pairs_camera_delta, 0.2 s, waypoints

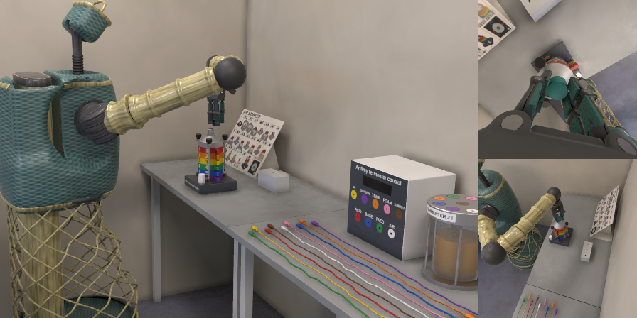R -98 -172 2740, -1 97 23, -40 21 -89, 32. Base. Camera 780, 2 -97 -23

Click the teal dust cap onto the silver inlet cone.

position x=-7 y=-1 z=+1 rotation rx=+0.0 ry=+0.4 rz=+0.3 grip=-9 | base forward=+0 left=+0 turn_left=+0.0
